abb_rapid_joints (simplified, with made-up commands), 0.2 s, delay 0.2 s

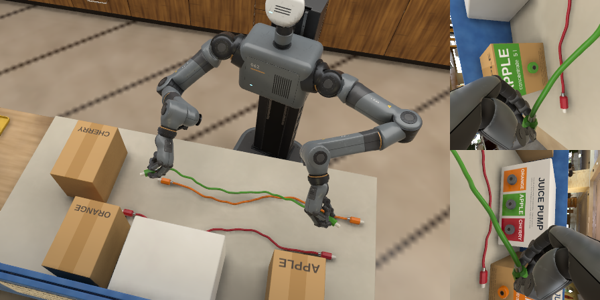R joints 36 42 -22 118 24 -81 -19, 646 -219 184, 52 -48 -71, 67 74 -1, 14, tips 15 30 124, 25 62 125, 6 60 125, -13 42 57. L joints 41 89 -38 130 45 -88 18, 539 383 180, 3 74 -67, -94 24 23, 14, tips 16 -30 124, 25 -62 126, 6 -60 125, -13 -41 58. Torso joints 564. Base. Camera 1124 301 1359, -48 -24 -84, -45 89 0
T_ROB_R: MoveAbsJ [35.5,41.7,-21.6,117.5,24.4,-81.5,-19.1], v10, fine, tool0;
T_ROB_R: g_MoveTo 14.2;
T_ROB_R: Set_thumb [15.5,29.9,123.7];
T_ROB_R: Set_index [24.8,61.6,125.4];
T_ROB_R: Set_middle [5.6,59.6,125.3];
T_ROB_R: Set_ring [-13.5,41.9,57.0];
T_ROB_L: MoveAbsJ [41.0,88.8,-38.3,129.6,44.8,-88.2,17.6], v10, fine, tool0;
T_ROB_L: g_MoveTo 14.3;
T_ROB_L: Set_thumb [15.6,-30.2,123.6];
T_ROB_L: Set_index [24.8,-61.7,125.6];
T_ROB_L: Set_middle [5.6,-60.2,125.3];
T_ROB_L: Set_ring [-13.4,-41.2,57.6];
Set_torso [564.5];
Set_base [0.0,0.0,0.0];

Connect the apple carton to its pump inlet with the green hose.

T_ROB_R: MoveAbsJ [42.6,41.1,-20.9,115.1,39.0,-80.6,-31.0], v150, fine, tool0;
T_ROB_R: g_MoveTo 0.1;
T_ROB_R: Set_thumb [21.0,59.9,112.6];
T_ROB_R: Set_index [23.8,44.2,118.8];
T_ROB_R: Set_middle [5.6,45.3,117.6];
T_ROB_R: Set_ring [-13.2,41.2,57.4];
T_ROB_L: MoveAbsJ [46.0,87.7,-35.3,128.0,56.0,-85.0,0.1], v100, fine, tool0;
T_ROB_L: g_MoveTo 0.2;
T_ROB_L: Set_thumb [20.1,-58.7,112.6];
T_ROB_L: Set_index [23.8,-44.0,118.9];
T_ROB_L: Set_middle [5.6,-44.5,117.3];
T_ROB_L: Set_ring [-13.4,-42.1,56.7];
